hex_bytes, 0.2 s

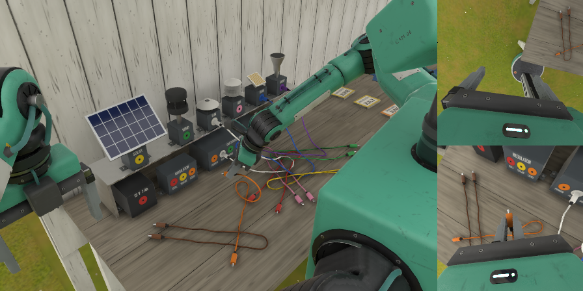R 6 685 835, -51 86 7, 14 1 99, 13. L -244 361 317, -1 100 0, 68 0 73, 110. Base. Camera 814, -3 57 82, 100 5 0

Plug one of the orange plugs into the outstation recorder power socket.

7D2A238C5644816AB0FF2800800800800800800000800800800
